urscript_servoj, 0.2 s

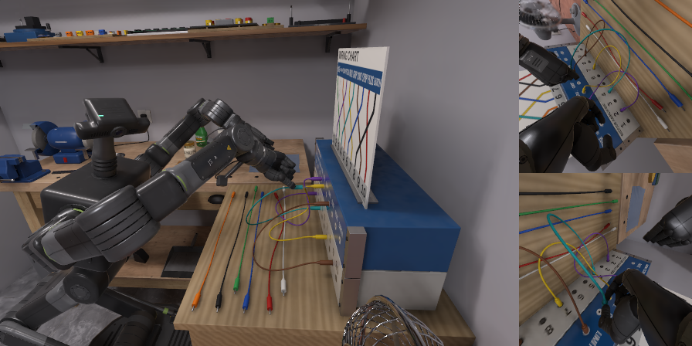R joints 134 25 -95 88 88 -55 -46, 643 -25 167, 80 -19 -56, 0 95 -31, 1, tips 15 35 106, 18 57 109, 6 45 63, -11 43 55, -22 42 50. L joints 148 45 -102 111 81 -72 -21, 561 193 183, 64 53 -55, -43 84 32, 12, tips 17 -28 106, 17 -66 108, 7 -44 74, -10 -40 66, -21 -39 60. Torso joints 136. Base. Camera 612 -694 513, -9 91 -41, 100 8 -4
servoj([2.3326, 0.4397, -1.6663, 1.5390, 1.5436, -0.9647, -0.7961]) # right
rq_move(252) # right
set_thumb([0.015, 0.035, 0.106]) # right
set_index([0.018, 0.057, 0.109]) # right
set_middle([0.006, 0.045, 0.063]) # right
set_ring([-0.011, 0.043, 0.055]) # right
set_little([-0.022, 0.042, 0.050]) # right
servoj([2.5758, 0.7869, -1.7812, 1.9407, 1.4110, -1.2522, -0.3642]) # left
rq_move(224) # left
set_thumb([0.017, -0.028, 0.106]) # left
set_index([0.017, -0.066, 0.108]) # left
set_middle([0.007, -0.044, 0.074]) # left
set_ring([-0.010, -0.040, 0.066]) # left
set_little([-0.021, -0.039, 0.060]) # left
set_torso([0.136])
set_base([0.000, 0.000, 0.0000])

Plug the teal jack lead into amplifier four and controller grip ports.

servoj([2.2906, 0.4338, -1.6490, 1.4983, 1.5603, -0.9257, -0.8434]) # right
rq_move(254) # right
set_thumb([0.015, 0.043, 0.102]) # right
set_index([0.020, 0.048, 0.103]) # right
set_middle([0.007, 0.045, 0.063]) # right
set_little([-0.021, 0.042, 0.050]) # right
servoj([2.6175, 0.8259, -1.7837, 1.9632, 1.4079, -1.3451, -0.2923]) # left
rq_move(223) # left
set_thumb([0.017, -0.027, 0.106]) # left
set_index([0.018, -0.066, 0.107]) # left
set_base([0.000, 0.000, 0.0002])
